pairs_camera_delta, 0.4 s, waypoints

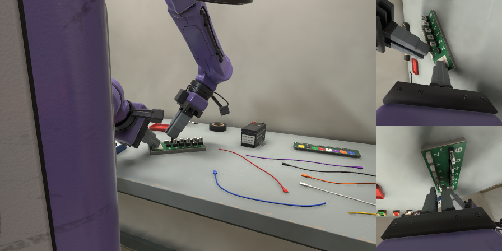R -44 19 712, -56 82 5, 26 24 -93, 15. L -92 43 680, 39 47 79, -35 87 -34, 0. Camera 236, 1 -97 -25

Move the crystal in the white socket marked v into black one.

R: position x=+1 y=+2 z=+4 rotation rx=-0.3 ry=+0.3 rz=+0.3 grip=-15 | L: position x=+0 y=+18 z=+5 rotation rx=-2.1 ry=-0.1 rz=+0.7
